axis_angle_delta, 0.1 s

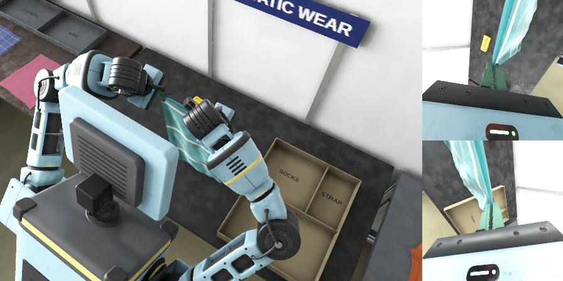R 493 -143 413, 50 0 -87, 87 1 50, 4. L 494 82 416, 49 -2 -87, -87 -1 -49, 4. Base. Camera 50 -384 1184, 44 29 -85, 55 -83 0

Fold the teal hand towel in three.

right position: 0.1 -0.1 -0.1; rotation: -0.12 -0.24 -0.96 0.4; gripper: 0.0
left position: 0.1 0.1 -0.1; rotation: 0.80 -0.39 0.46 0.3; gripper: 0.0
base: 0.0 0.0 0.0
